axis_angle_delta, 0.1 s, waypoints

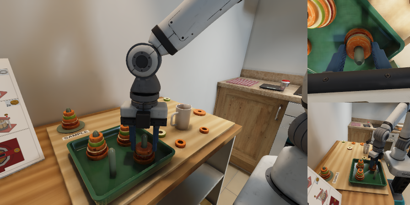R 381 292 58, -1 0 -100, -68 -73 1, 46. Base. Camera 120 501 306, 69 -63 -34, -66 -75 4

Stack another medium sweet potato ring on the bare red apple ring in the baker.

position: 0.0 0.0 0.1; rotation: 0.19 -0.18 0.97 0.9; gripper: 5.4
base: -0.1 0.0 0.0
